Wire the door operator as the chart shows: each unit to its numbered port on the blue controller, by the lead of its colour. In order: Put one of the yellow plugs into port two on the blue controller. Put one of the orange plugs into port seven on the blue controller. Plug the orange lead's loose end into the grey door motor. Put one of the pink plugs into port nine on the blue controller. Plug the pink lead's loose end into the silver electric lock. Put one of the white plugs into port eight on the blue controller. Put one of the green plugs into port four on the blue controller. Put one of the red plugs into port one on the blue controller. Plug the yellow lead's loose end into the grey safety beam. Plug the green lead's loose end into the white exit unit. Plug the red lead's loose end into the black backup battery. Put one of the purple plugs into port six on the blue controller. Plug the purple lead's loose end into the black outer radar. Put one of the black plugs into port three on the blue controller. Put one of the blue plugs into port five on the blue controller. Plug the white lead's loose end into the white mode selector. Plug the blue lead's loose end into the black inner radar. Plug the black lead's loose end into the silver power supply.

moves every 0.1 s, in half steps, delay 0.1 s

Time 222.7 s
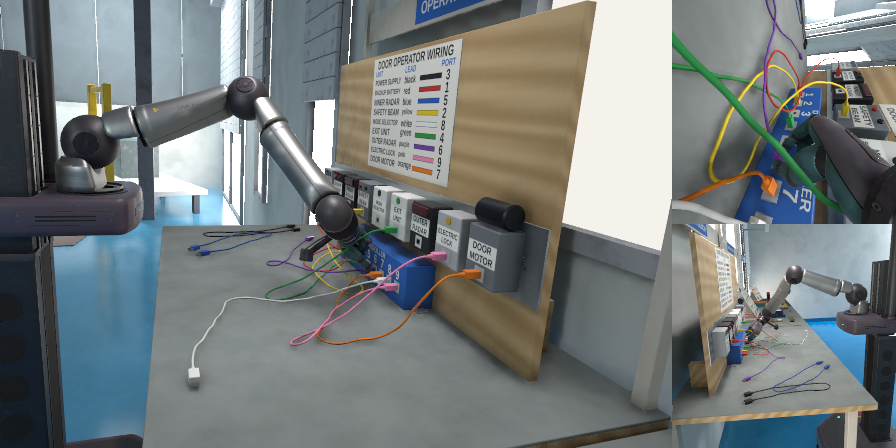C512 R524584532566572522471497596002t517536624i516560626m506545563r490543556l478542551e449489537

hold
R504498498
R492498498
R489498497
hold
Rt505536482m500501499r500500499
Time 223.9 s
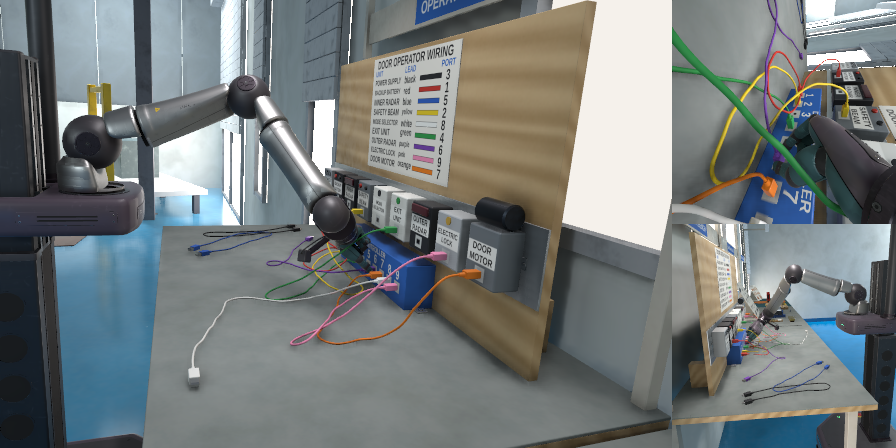C512 R523584532567571522471497596004t515534625i515561626m506545563r490543556l478542550e448487537

Rt501491499i500508499m500500502r500499502l500499501
Ri500509499m500499505r500499504l500499503
Rt500495500i500504499m500499504r500497505l501498506
Rm500499507r500499506l500499504
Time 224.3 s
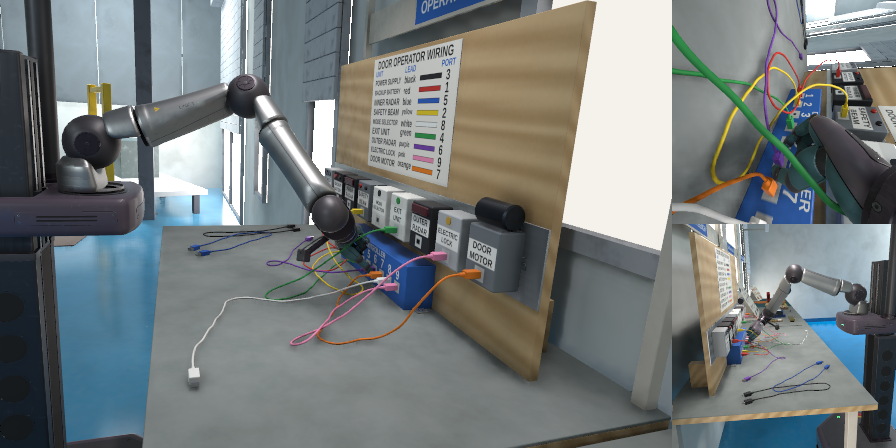C512 R523583532567571522471497596016t516526624i515570625m507544567r490542559l478541553e448487537

R485488497m500500506
R460468494500496500500r500500504l500500502
R429444496500490500500r500500502
R399426503500482500500m500500501r500500502
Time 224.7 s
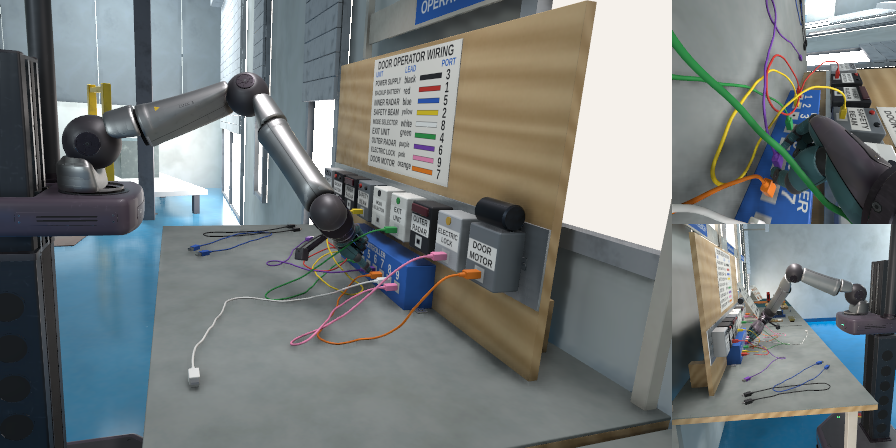C512 R519581532566571523470497595017t515525624i515569625m507543573r490540564l478540557e446483538

R381420516502476499500m500500501l501500502
R370422533502472499500e437418535
R365430549500472500500e429422541
R365438566500472500500l500499501e422424545
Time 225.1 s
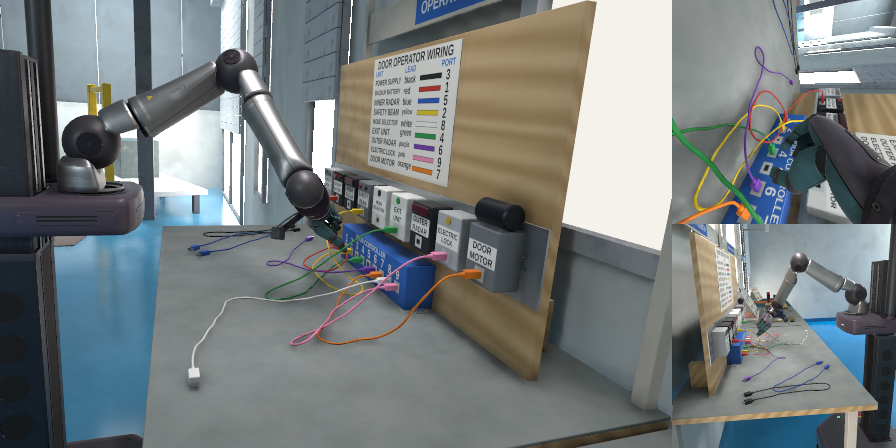C512 R500568535564570531458497591017t515525624i515569625m507543574r490540566l479540559e436469543

R368444580500470500500
R375452592500470500500
R385460607500470500500
R397470619500470500500
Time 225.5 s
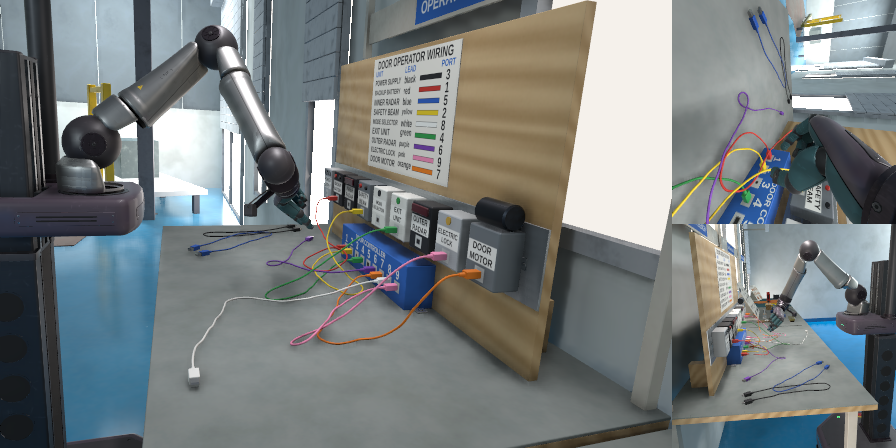C512 R479559549558570541444498583017t515525624i515569625m507543574r490540566l478539560e422456550

R413478632501470497500e416460542
R430488642502470499500e428476544
R451498651502470499500e444492547
R472508655500472500500e464510550
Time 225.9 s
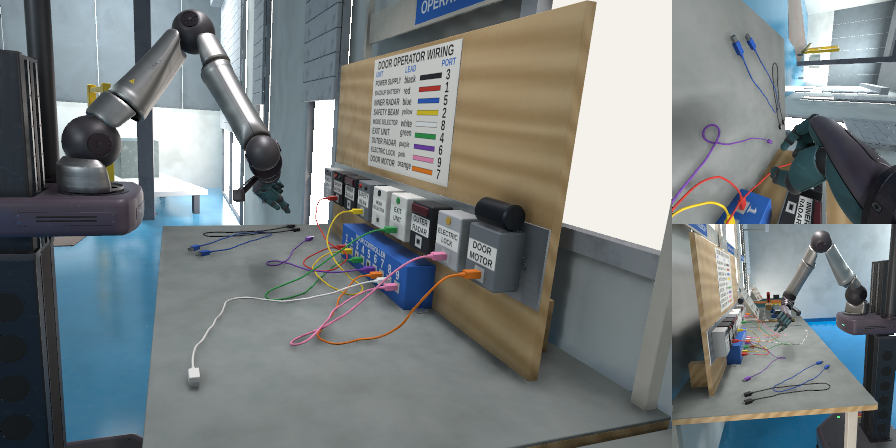C512 R464556572551570550431499572017t515525624i515569625m507543574r490540566l478539560e409451557

R493516657501472497500
R513526655501472497500
R530536650502472499500
R544544645502472499500
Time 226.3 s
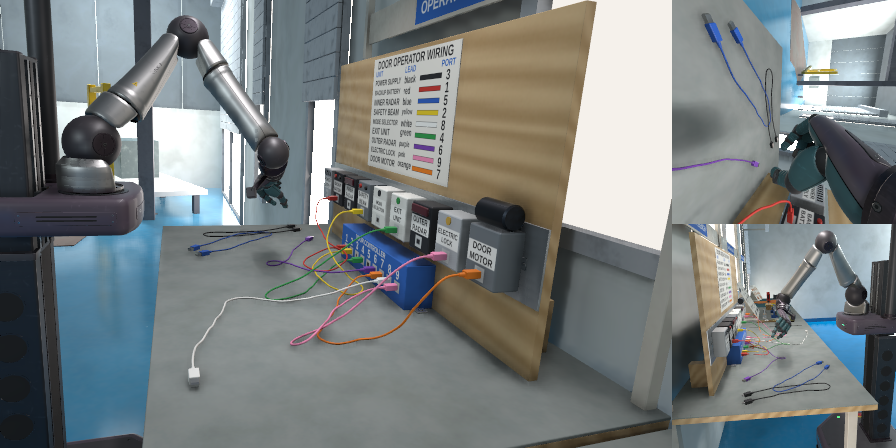C512 R464559598543569558420500560017t515525624i515569625m507543574r490540566l478539560e408457566

R556556634502472499500
R567566621503472496500
R569572596504476498500
R568572570504480498500
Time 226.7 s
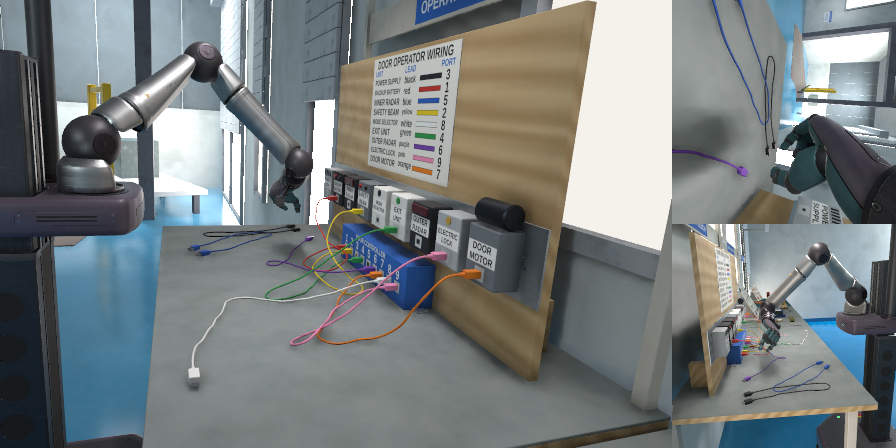C512 R473569621533569564411500546017t515525624i515569625m507543574r490540566l478539560e418474574

R553558542502486499500
R533534518
R514514504
hold
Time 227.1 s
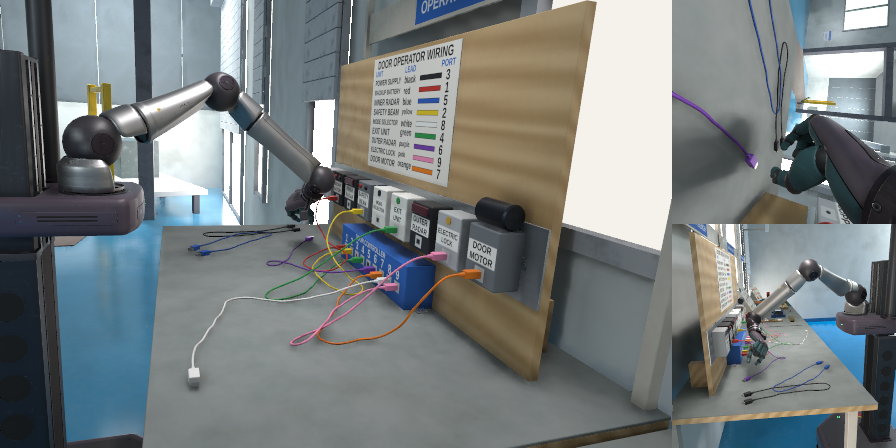C512 R481578629528569567408500539017t515525624i515569625m507543574r490540566l478539560e425485575

hold
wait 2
R500498496
R502498495
hold
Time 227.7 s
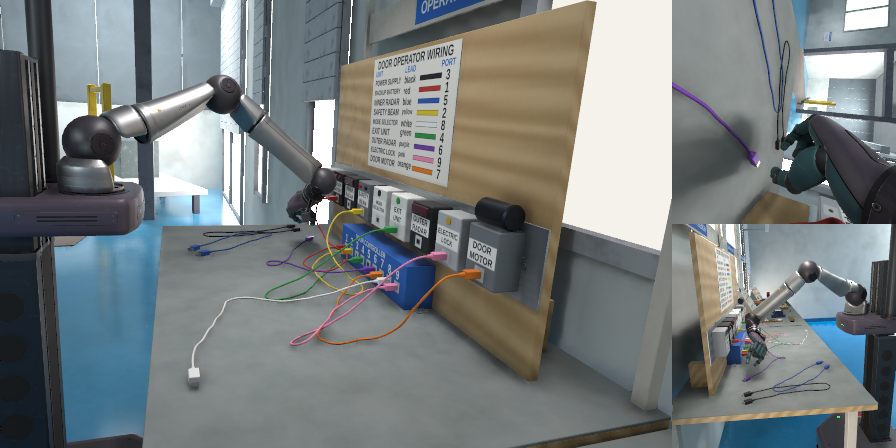C512 R481578629528569567408500539017t515525624i515569625m507543574r490540566l478539560e425486575

hold
hold
R504526511
R509552525
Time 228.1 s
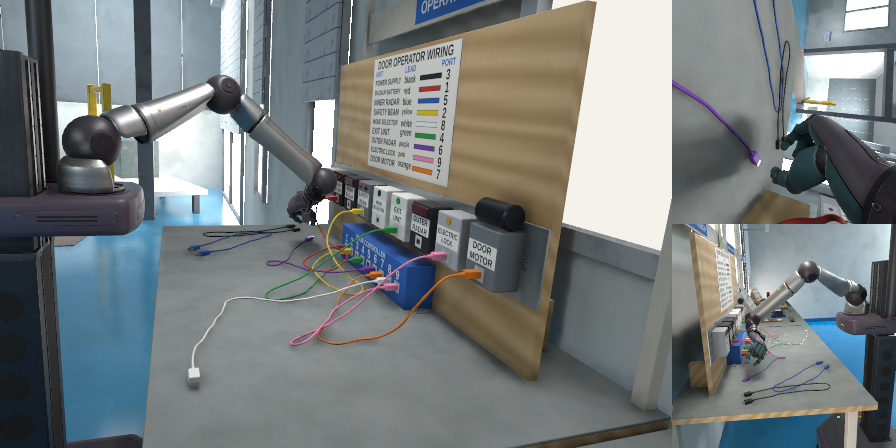C512 R482579629528568567408500539017t515525624i515569625m507543574r490540566l478539560e426486575

R510568531
R510564526
R504548516
R501536506
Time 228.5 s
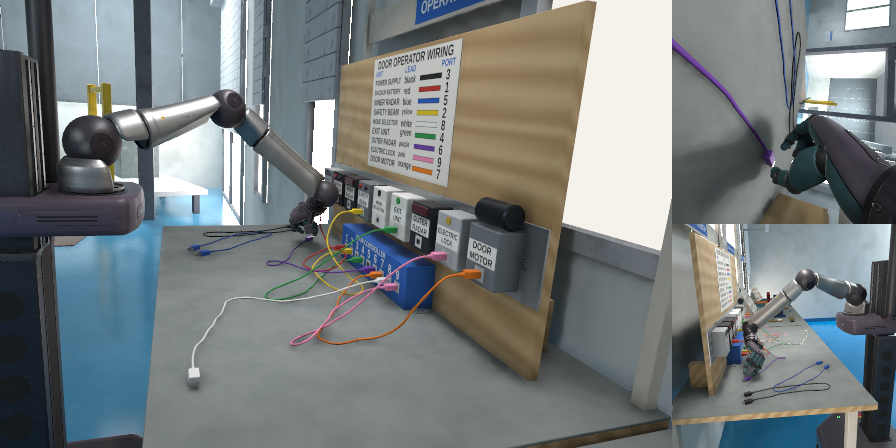C512 R483589634528569567408500539017t515525624i515569625m507543574r490540566l478539560e429496576

R501520502
hold
hold
hold
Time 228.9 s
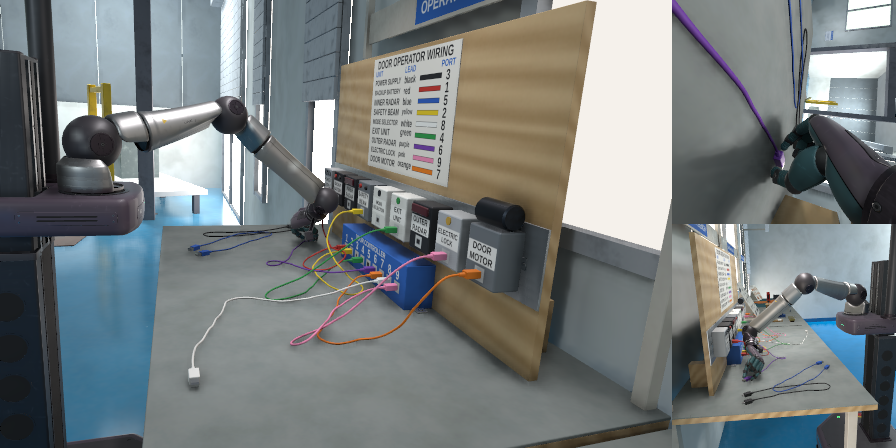C512 R484592634529569567408500539017t515525624i515569625m507543574r490540566l478539560e429499576

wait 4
R497498499
hold
hold
Rt500504500i500497500
hold
Rt500504500i500497500
Rt500504500i500497500
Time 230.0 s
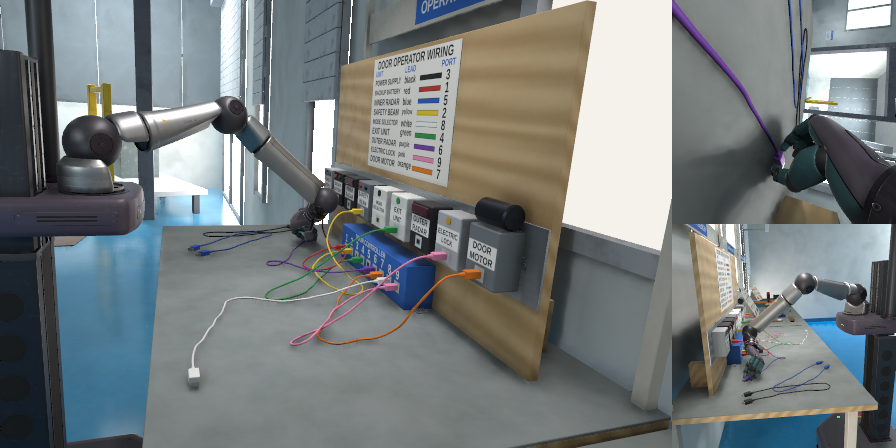C512 R483592635529569567408500539011t515529624i515567625m507543574r490540566l478539560e429498576

Rt500504500i500497500
Ri500497500
Rt500504500i500497500
Ri500497500
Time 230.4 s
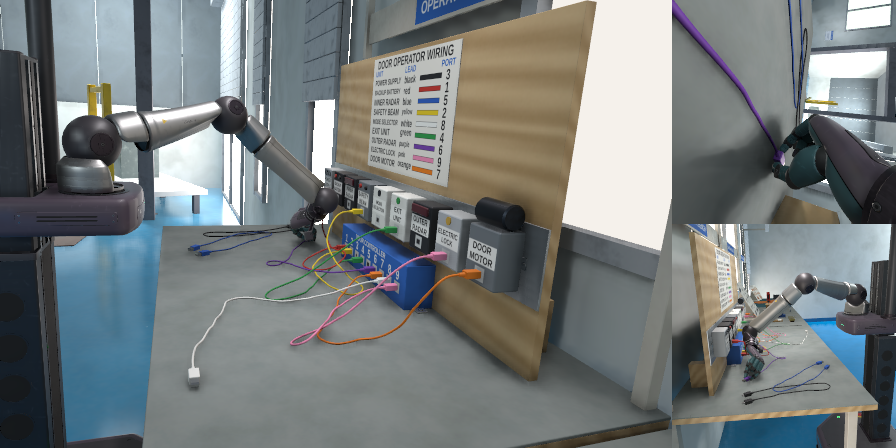C512 R483592635529569567408500539006t515533624i515563625m507543574r490540566l478539560e429498576

Rt499504500i500497500
Rt500502500i500499500
Rt501508498i501493498m500500499r500500499l501500499
Rt502514495i503486495m500500497r500500497l501500497
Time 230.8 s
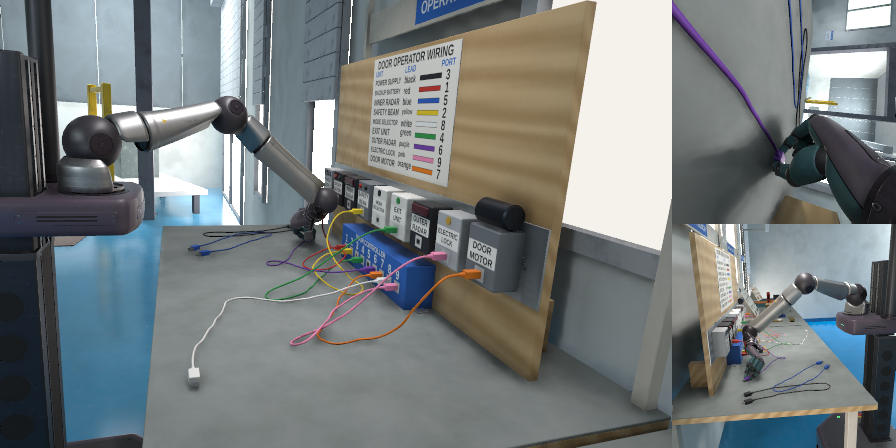C512 R483592635529569567408500539004t515534625i515562625m507543574r490540566l479539559e429498576

Rt502516494i503484494
Rt502516494i503484494m500500497r500500497l501500497
R498498496m500500497r500500497l501500497
Ri502484495m500500497
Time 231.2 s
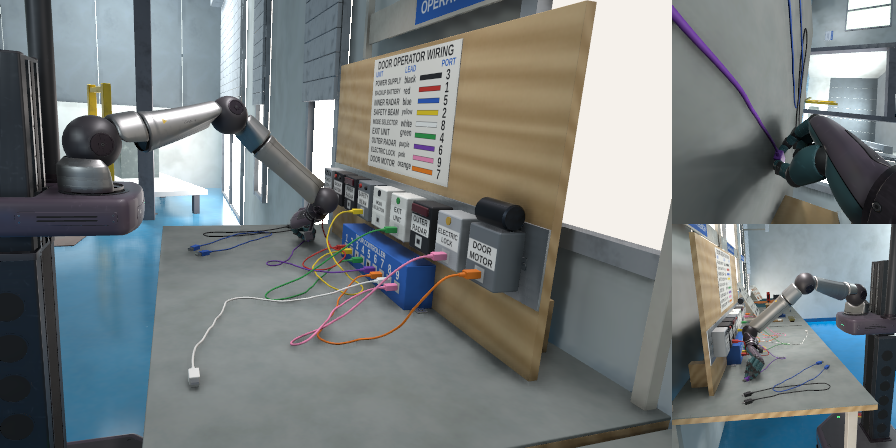C512 R483592635529568567408500539002t515536624i517561625m507544570r490540562l479539556e429498576

Rm500500497r500500497l500500498
hold
R495494496i502484494m500500497r500501497l500501498
R482474487
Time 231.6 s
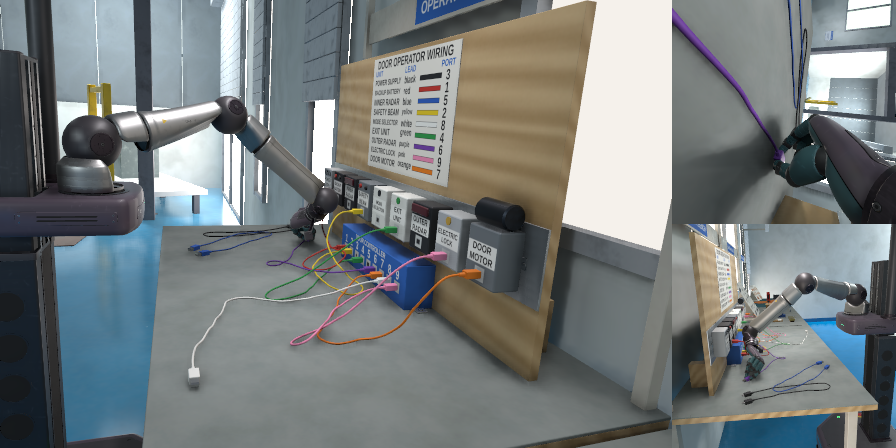C512 R483592634528569567408500539002t515536624i516561625m507544566r490540559l479539553e429498576

R463450475500504500500m500500497e468438508
R443428451500508500500m500501498r500501498l500501499e450404505
R431418429500514500500
R424418405500516500500
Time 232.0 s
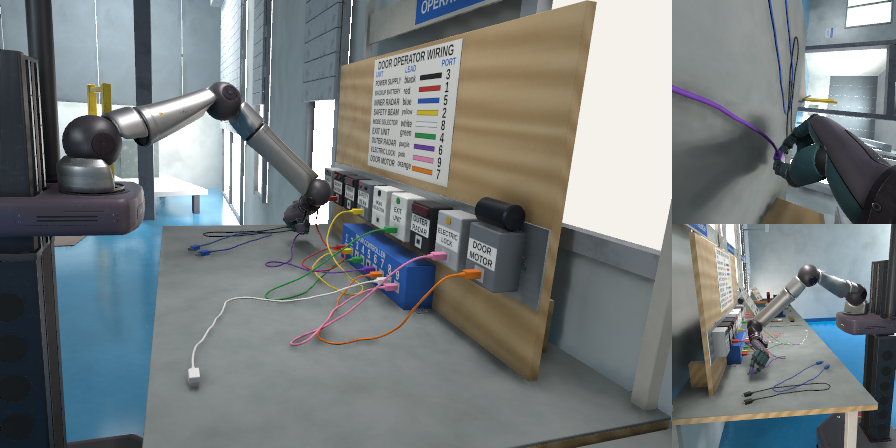C512 R476583628531568566410500543002t515536624i516561625m507544563r490542556l479541552e422485577

R426422390500518500500m500501499r499501499l500501499
R428428378500518500500
R434434372500518500500
R442440365500518500500
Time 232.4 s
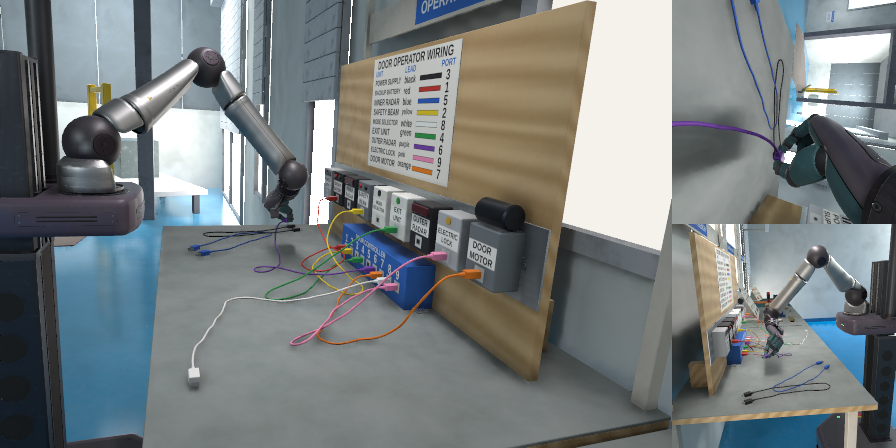C512 R464570609539568562415500552003t515536624i516561625m507545563r490542556l478542551e413466571

R447444363498520501500e467426448
R455448356498520501500e474436448
R463452354499520503500e482446446
R472454351501518502500
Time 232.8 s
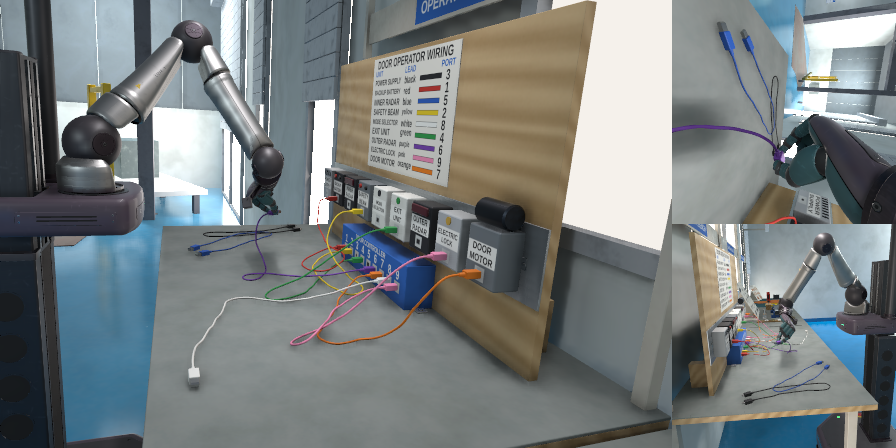C512 R457561586545568557421500562003t515536624i516561625m507545563r490542556l478542551e408454562

R482458348500518500500
R493460346500518500500
R504464347498520501500
R519466348498520501500e533494448
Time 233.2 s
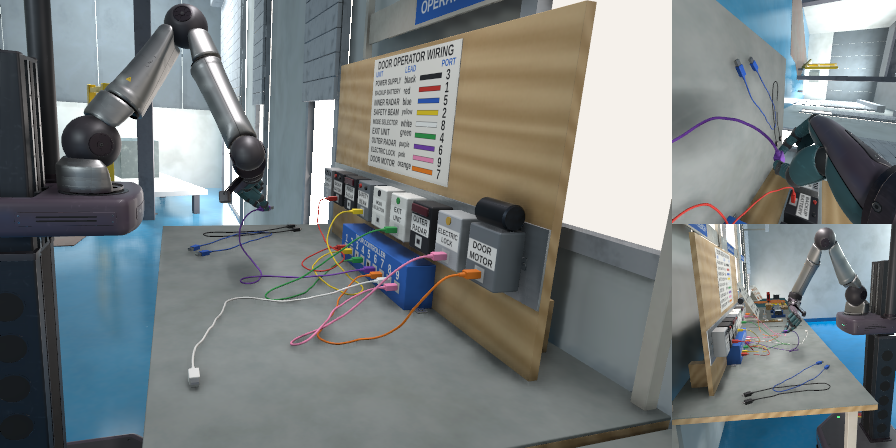C512 R455555561551568553428500570003t515536624i516561625m507545563r490542556l478542551e409448551

R530470348498520501500e544504451
R543472351500518500500e555514451
R555474355500518500500e562522447
R569478361500520500500
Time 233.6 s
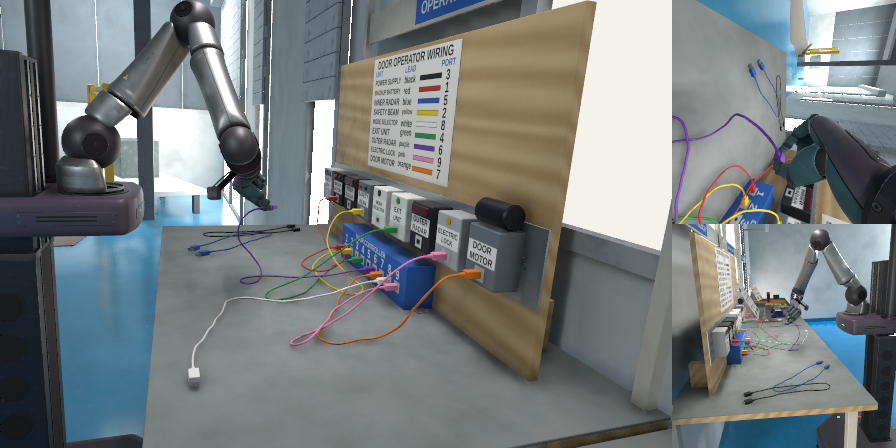C512 R461550537557568547436500577003t515536624i516561625m507545563r490542556l478542551e418450543

R580482369498520501500
R592484376498520501500
R598486384500520500500e557530425
R607488393500520500500t503516494r500501500e552532421
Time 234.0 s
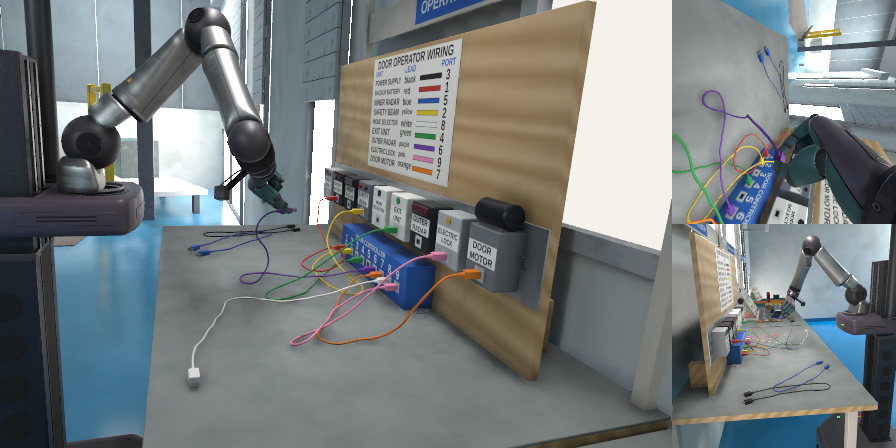C512 R476547515561569540445500584003t515536624i516561625m507545563r490542556l478542551e428455533

R616490399499520498500
R623494409499520498500
R629494419499520498500
R635496430501520497500
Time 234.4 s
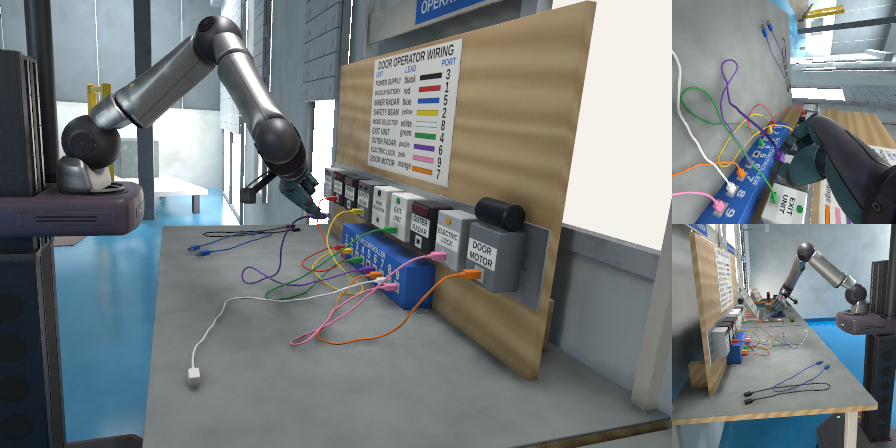C512 R497546499565569533455500589003t517536624i516561625m507545563r490543556l478542551e437462521

R638498440501520497500
R640500455501520497500
R636502468499520498500
R623502487499516498500
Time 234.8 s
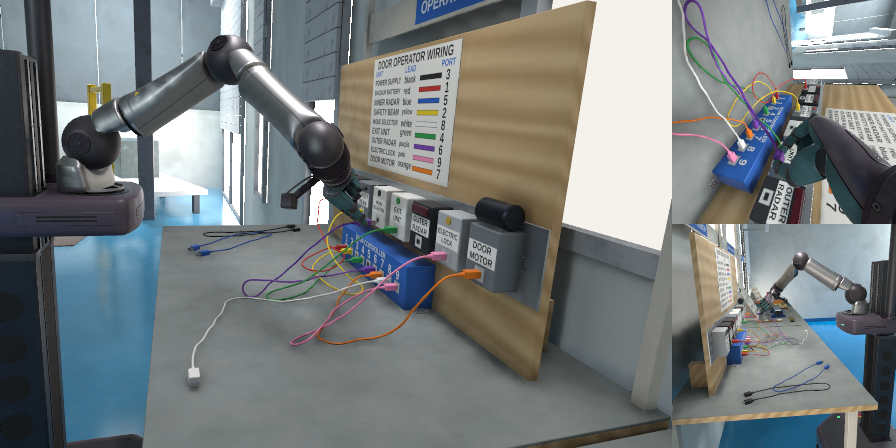C512 R520546490568569526465500594003t517536624i516561625m507545563r490543556l478542551e444473512

R603502500499512498500
R567500509501508497500
hold
R510496506
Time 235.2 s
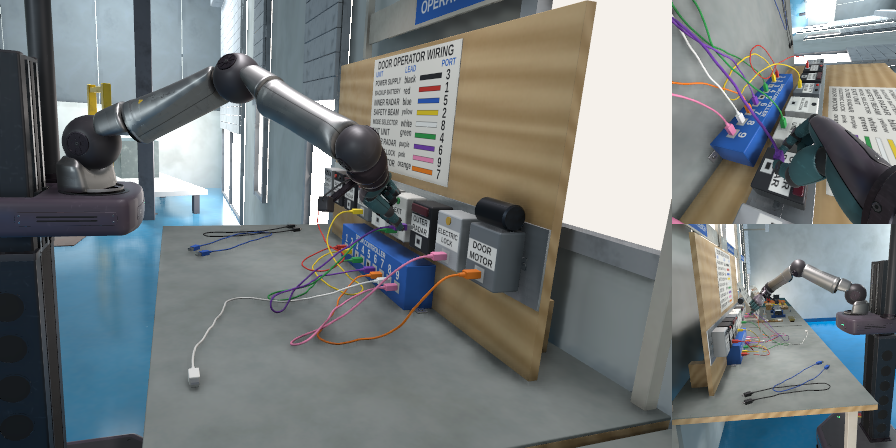C512 R534547490569569522470500595003t517536624i516561625m507545563r490543556l478542551e448480508

hold
hold
hold
hold
Rt501515495
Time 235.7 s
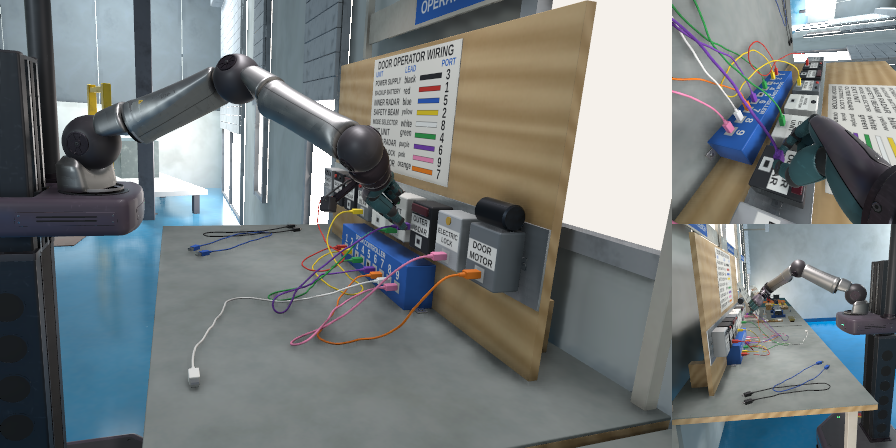C512 R534547490570568522470500595003t517536624i516561625m507545563r490543556l478542551e448480508

R496500502
hold
hold
R498498501
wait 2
R498518501497498499500
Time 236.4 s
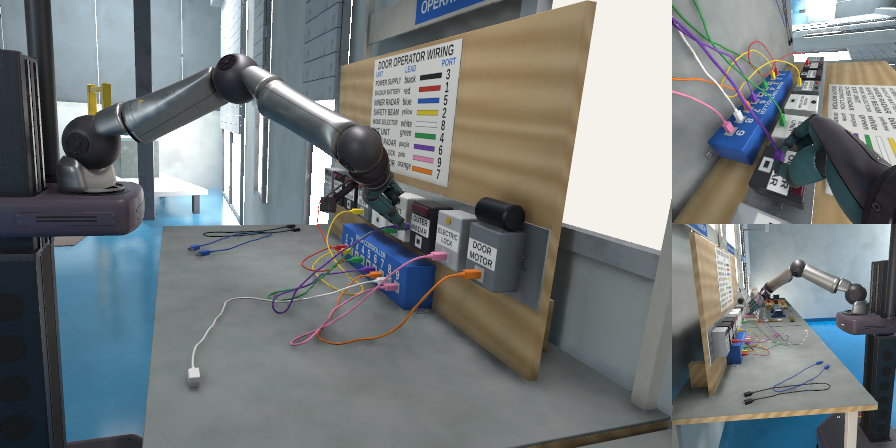C512 R534547490570568522470500595003t517535624i516561625m507545563r490543556l478542551e448480508

R501536502496496500500
R506546503
R512540505
R509526504
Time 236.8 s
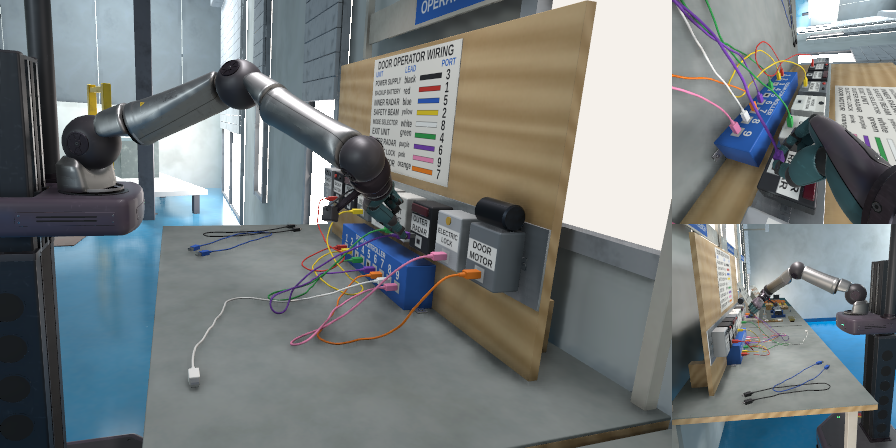C512 R535553490569569522468502595003t517535624i516561625m507545563r490543556l478542551e449484508

R504512503
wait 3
R498498501
R502498504
R506498503
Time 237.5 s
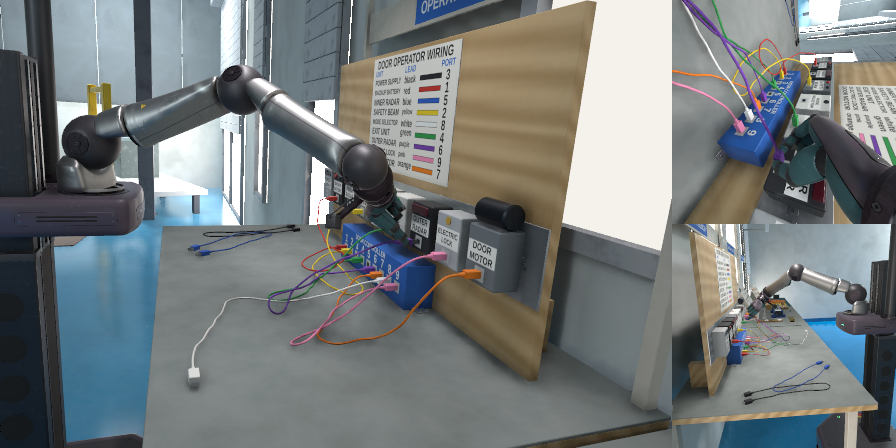C512 R536555491569569522468502595003t517535624i516561625m507545563r490543556l478542551e450485508

R509498504
R512498505
R512498505
R510498506t500515494i502484494
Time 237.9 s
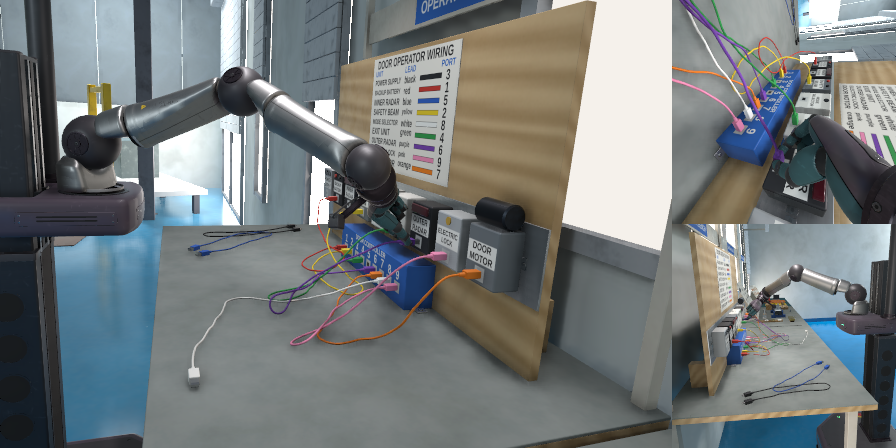C512 R538555491569569522468502595003t517535624i516561625m507545563r490543556l478542551e450487507

hold
hold
hold
hold
